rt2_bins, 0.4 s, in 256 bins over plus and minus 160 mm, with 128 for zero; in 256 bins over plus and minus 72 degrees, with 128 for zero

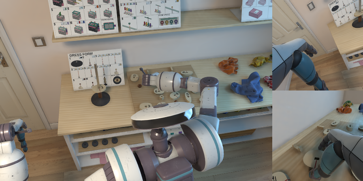R 908 -349 832, 57 2 -82, 7 -100 2, 54, tips 22 6 153, 22 107 155, 9 54 93. L 503 597 1106, 0 0 -100, -100 0 0, 119, tips 22 14 152, 30 -130 154, 6 -130 154. Base. Camera -305 301 2150, 63 -27 -73, -38 -92 1

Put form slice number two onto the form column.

0 128 128 127 128 128 128 160 128 132 128 128 123 128 128 128 128 128 128 128 128 128 128 0 128 128 128 128 128 128 128 128 128 128 128 128
